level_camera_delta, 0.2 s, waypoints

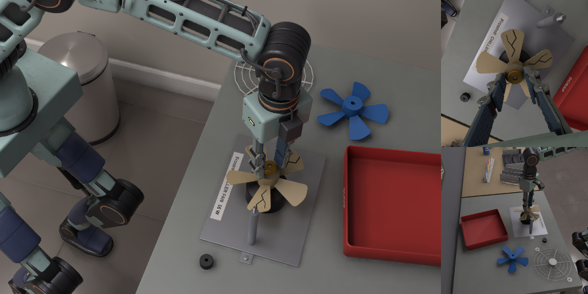R 93 898 602, 0 100 0, 86 0 51, 35. Base. Camera 1018, 0 82 58, 100 0 0

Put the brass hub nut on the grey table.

R500501501500558500499 B501500500
